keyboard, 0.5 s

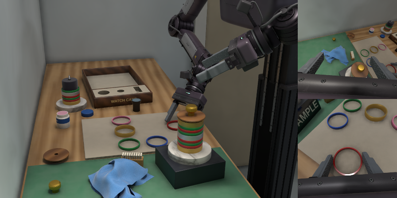R 98 562 1185, -48 69 -54, -75 0 66, 69. L 133 264 847, -82 54 19, 24 1 97, 110. Base. Camera 587, 0 37 93, 100 0 0

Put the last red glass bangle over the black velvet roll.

R> r13 x7
